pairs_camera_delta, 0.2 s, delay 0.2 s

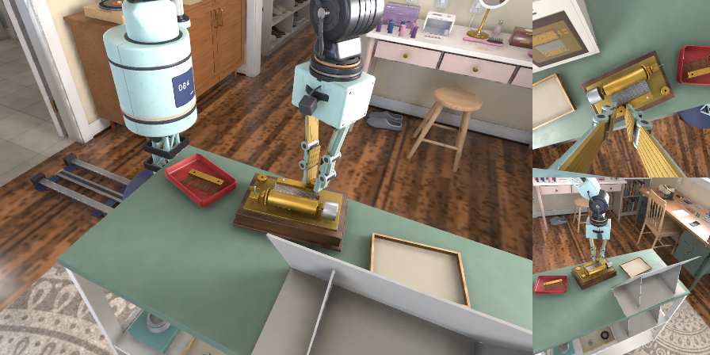R 108 -1 742, -4 76 65, -66 -51 55, 21. Base. Camera 576, 4 -76 -65

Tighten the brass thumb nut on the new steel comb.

position x=+0 y=+1 z=-1 rotation rx=-1.6 ry=+28.7 rz=+24.6 grip=-5 | base forward=+0 left=+0 turn_left=+0.0
